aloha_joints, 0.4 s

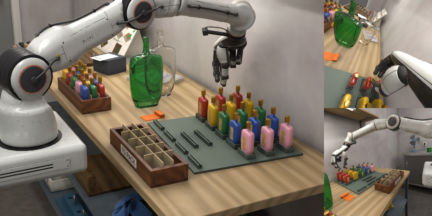R joints -9 62 41 16 73 -95, 820 242 158, 0 0 -100, 35 94 0, 25, tips 22 43 176, 34 89 178, 9 90 178, -14 57 94, -31 55 85. Torso joints 538. Base. Camera -211 -1328 742, 42 84 -35, 89 -45 0
[-0.149, 1.087, 0.719, 0.284, 1.270, -1.649, 0.18, 0.022, 0.043, 0.176, 0.034, 0.089, 0.178, 0.009, 0.090, 0.178, -0.014, 0.057, 0.094, -0.031, 0.055, 0.085, 0.538, 0.000, 0.000, 0.000]

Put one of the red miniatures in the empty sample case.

[-0.150, 1.106, 0.760, 0.322, 1.213, -1.670, 0.08, 0.022, 0.049, 0.176, 0.034, 0.082, 0.178, 0.009, 0.080, 0.178, -0.014, 0.057, 0.093, -0.030, 0.055, 0.085, 0.538, 0.000, 0.000, 0.000]
